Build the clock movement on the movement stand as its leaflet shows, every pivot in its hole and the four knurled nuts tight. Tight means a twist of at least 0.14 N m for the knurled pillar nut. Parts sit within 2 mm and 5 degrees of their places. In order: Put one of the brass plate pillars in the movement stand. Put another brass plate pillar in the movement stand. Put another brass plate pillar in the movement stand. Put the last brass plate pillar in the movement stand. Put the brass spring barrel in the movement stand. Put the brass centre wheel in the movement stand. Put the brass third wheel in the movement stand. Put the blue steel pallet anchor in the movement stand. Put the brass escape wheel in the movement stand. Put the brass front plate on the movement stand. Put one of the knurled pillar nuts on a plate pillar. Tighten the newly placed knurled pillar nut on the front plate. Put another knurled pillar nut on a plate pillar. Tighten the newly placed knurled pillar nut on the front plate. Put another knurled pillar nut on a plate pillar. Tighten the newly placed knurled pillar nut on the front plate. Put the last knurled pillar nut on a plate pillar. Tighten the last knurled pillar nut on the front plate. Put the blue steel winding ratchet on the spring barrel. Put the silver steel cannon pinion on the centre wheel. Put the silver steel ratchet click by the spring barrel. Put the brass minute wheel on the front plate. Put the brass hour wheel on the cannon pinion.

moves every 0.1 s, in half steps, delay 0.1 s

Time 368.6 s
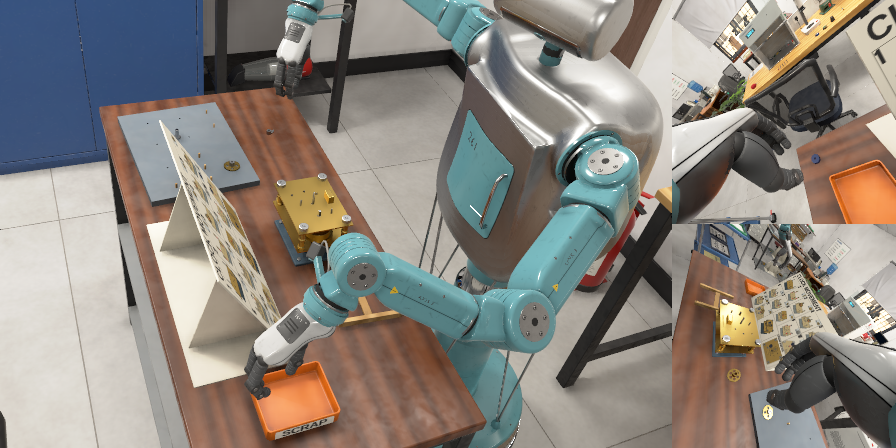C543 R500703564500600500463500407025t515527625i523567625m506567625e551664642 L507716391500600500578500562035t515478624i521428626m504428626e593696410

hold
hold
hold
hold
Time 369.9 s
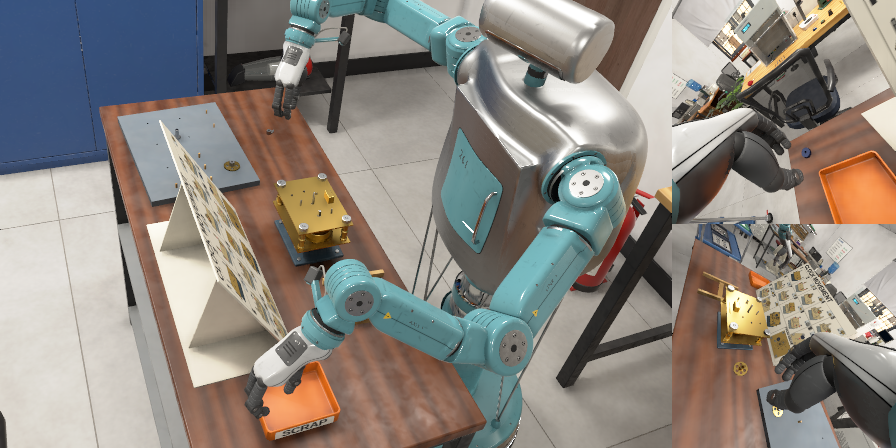C543 R500718563499600500463500407025t515527625i523567625m506567625e548689642 L506731391500600500579500562035t515478624i521428626m504428626e589718413

Re495528498 L500502500
hold
R502498499
hold
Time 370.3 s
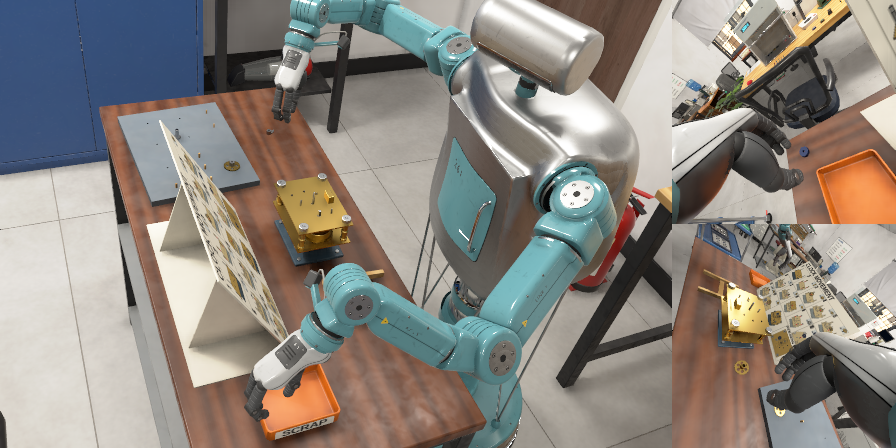C543 R500719564499600500463500407025t515527625i523567625m506567625e548692641 L507732391500600500578500562035t515478624i521428626m504428626e588720413

hold
Lt500502500i500497500m500499500
Lt499511502i501487502m500492501
Lt499522501i502478501m501481501
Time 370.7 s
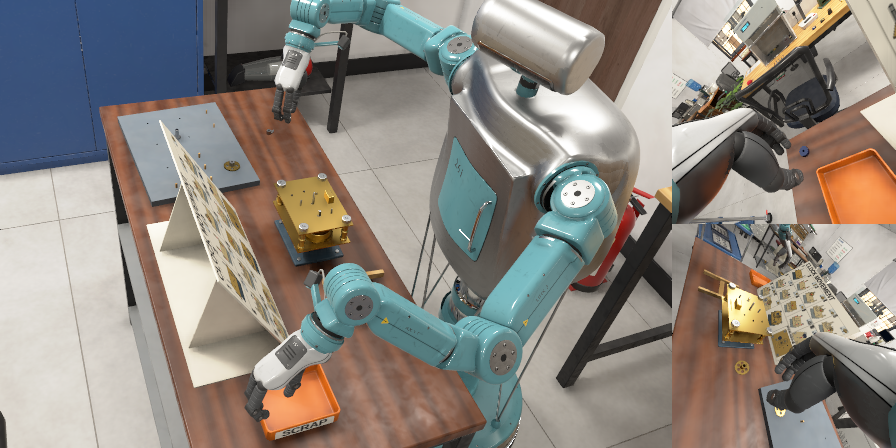C543 R500719563500600500463500407025t515527625i523567625m506567625e548692641 L507732391500600500578500562037t515479625i521426626m504427626e588720414

L500500500t500528498i502476499m502472500
Lt501523497i502480497m502474499
Li501488497
Lt500506499
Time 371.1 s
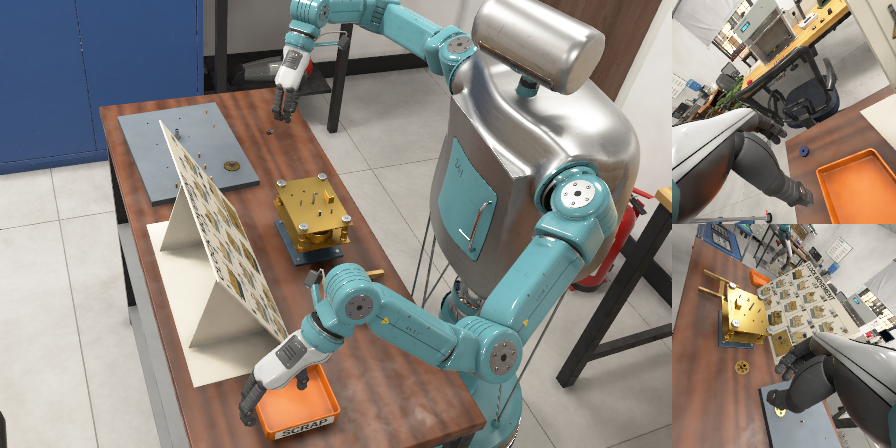C543 R500719563500600500463500407025t515527625i523567625m506567625e548692641 L507732391500600500578500562096t515509624i523398625m506397626e588720414

Li500498499
hold
Lt500499500i500502501m500501500
L496504495500498500500t500494501i500511501m500507499
L489512489500496500500t500489501i500516501m500512499
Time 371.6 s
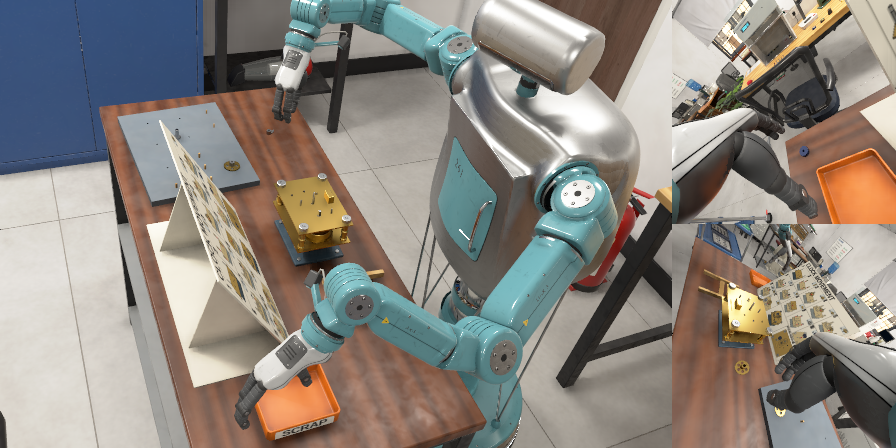C543 R500719563500600500463500407025t515527625i523567625m506567625e548692641 L506733391500600500578500562096t515510624i523399625m506396625e588720414

L478528479500492500500t500485501i500513500m500512500
L468548470500488500500t500487500i500511500m500513500
L461564464500484500500t500488500i500513500m500513500
L459572463498480501500t500487500i500513500m500512500
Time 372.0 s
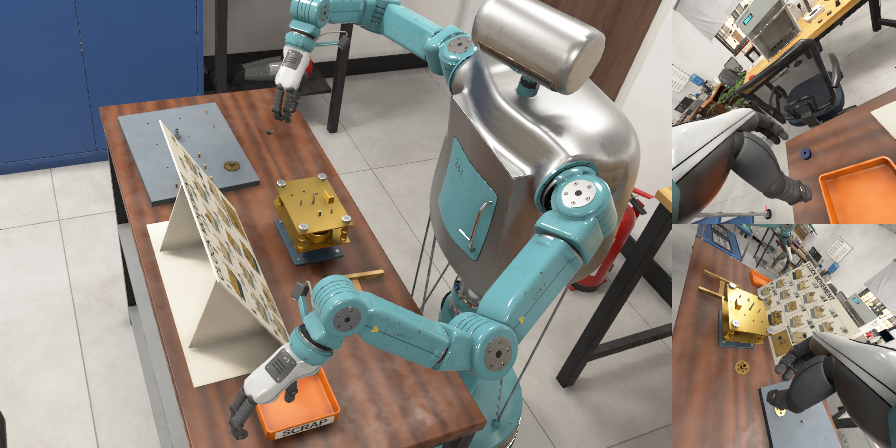C543 R500719563500600500463500407025t515527625i523567625m506567625e548692641 L501740386501600501574499567068t515495624i523414625m506410625e584719416

L466568469498484501500t500487500i500511500m500512500
L476560478498490501500t500489500i500505500m500511500
L485546485t500498500i500503500m500505500
L492536490t500498500m500504500
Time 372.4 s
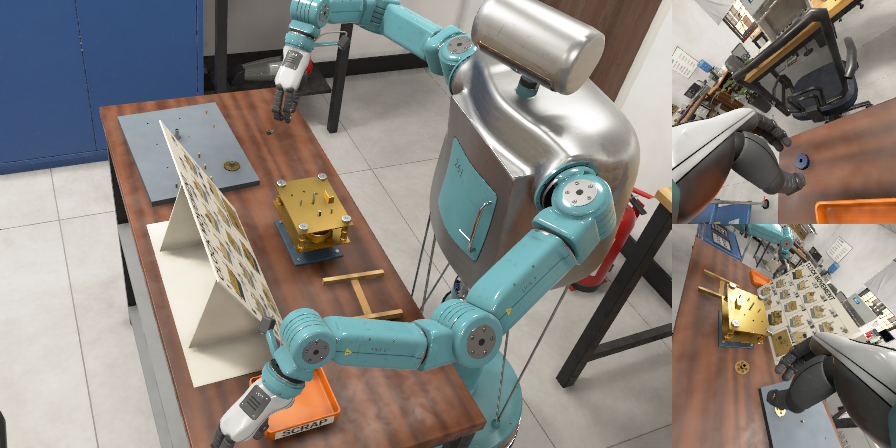C543 R500719563500600500463500407025t515527625i523567625m506567625e548692641 L495754380501600500567499575039t515481624i523427625m506426625e579718420

L497522497t500498500i500502500m500501500
Lt500501500i501500500
Lt500498500i500501500m500501500
Lt501489498i500505499m500505499
